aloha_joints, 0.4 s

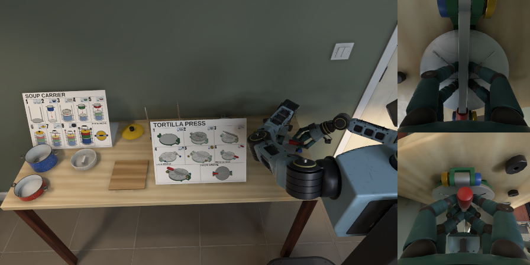R joints 51 23 -69 79 77 -47 -123, 539 47 76, 20 67 -71, -96 28 -1, 18, tips 18 -15 130, 19 19 130, -19 5 130, -19 -4 130. L joints 61 18 -70 62 53 -89 -155, 568 147 49, 4 14 -99, 96 -28 0, 7, tips 19 12 130, 19 -11 131, -19 -10 130, -19 13 130. Torso joints 738. Base. Camera -369 523 1080, 70 0 -71, -3 -100 -4
[1.065, 0.307, -1.219, 1.084, 0.931, -1.560, -2.707, 0.06, 0.019, 0.012, 0.130, 0.019, -0.011, 0.131, -0.019, -0.010, 0.130, -0.019, 0.013, 0.130, 0.892, 0.407, -1.203, 1.386, 1.341, -0.813, -2.151, 0.17, 0.018, -0.015, 0.130, 0.019, 0.019, 0.130, -0.019, 0.005, 0.130, -0.019, -0.004, 0.130, 0.738, 0.000, 0.000, 0.000]

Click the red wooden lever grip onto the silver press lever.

[1.066, 0.306, -1.220, 1.094, 0.930, -1.565, -2.697, 0.00, 0.019, -0.013, 0.116, 0.019, 0.026, 0.102, -0.019, 0.027, 0.101, -0.019, -0.025, 0.103, 0.882, 0.428, -1.197, 1.405, 1.349, -0.810, -2.159, 0.03, 0.018, 0.010, 0.118, 0.020, -0.021, 0.103, -0.019, -0.030, 0.101, -0.019, 0.032, 0.101, 0.739, 0.000, 0.000, 0.000]
